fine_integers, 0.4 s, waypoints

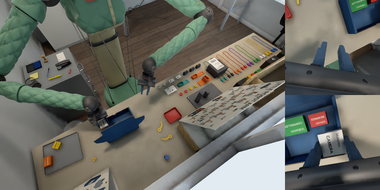R 631 -324 119, 25 -1 -97, -5 -100 0, 49. L 611 12 196, 20 -31 -93, -59 -80 14, 26. Base. Camera 1050 -217 1033, -45 22 -87, 50 86 -4
63120,-32410,11945,31086,-756,4015,4900,61123,1192,19579,27389,-8620,4183,2645,0,0,0

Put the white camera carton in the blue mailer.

63142,-29791,11233,31109,-638,4014,3926,61126,1163,19561,27385,-8621,4190,2645,4,8,2
